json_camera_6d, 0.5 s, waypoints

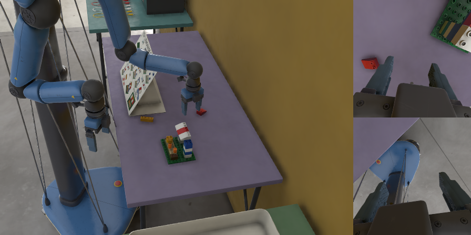R -286 79 1347, -4 76 65, -29 61 -74, 94. L 69 -37 1724, -4 76 65, -87 29 -39, 65. Base. Camera 1969, 4 -76 -65
{"right": {"position": [-0.286, 0.079, 1.347], "rotation": [0.955, 0.220, -0.198, -0.293, 0.611, -0.735], "gripper": 0.094}, "left": {"position": [0.069, -0.037, 1.724], "rotation": [0.483, 0.580, -0.656, -0.875, 0.288, -0.390], "gripper": 0.065}, "base": [0.000, 0.000, 0.000]}

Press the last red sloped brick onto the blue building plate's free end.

{"right": {"position": [-0.286, 0.079, 1.347], "rotation": [0.955, 0.220, -0.198, -0.294, 0.611, -0.736], "gripper": 0.094}, "left": {"position": [0.131, -0.065, 1.871], "rotation": [0.755, 0.449, -0.478, -0.655, 0.478, -0.585], "gripper": 0.065}, "base": [0.000, 0.000, 0.001]}
